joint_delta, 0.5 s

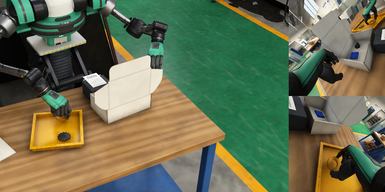R joints 53 59 -51 94 76 -56 -11, 556 -256 894, 0 1 -100, 80 60 0, 30, tips 15 15 124, 15 77 125, 7 44 69, -10 40 61, -21 40 55. L joints 43 39 -16 93 71 -72 -26, 590 213 993, 18 -19 -97, -68 69 -26, 39, tips 15 -20 125, 21 -74 125, 4 -74 125, -13 -75 121, -28 -77 109. Torso joints 267. Base. Camera 1874 -770 1973, -66 49 -57, 58 81 2

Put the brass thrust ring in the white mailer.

R592453526534529371502485t501518497i502482497m500500495r500501495l500501497 L500500500499500500499501t500499500i500500500m500500500l500501500 B500500500
